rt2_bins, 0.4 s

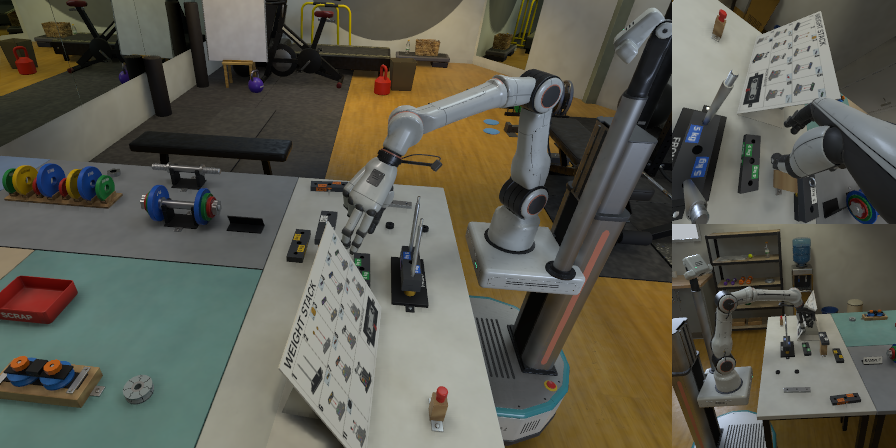R 566 301 168, 11 -19 -97, 48 87 -12, 69, tips 26 54 177, 30 147 177, 6 142 178, -14 53 84, -30 54 77. Base. Camera 580 1229 807, 6 -83 -56, -100 -9 3

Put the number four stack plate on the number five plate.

0 149 124 115 117 137 185 126 128 128 128 128 128 128 128 128 128 128 128 128 128 128 128 128 128 128
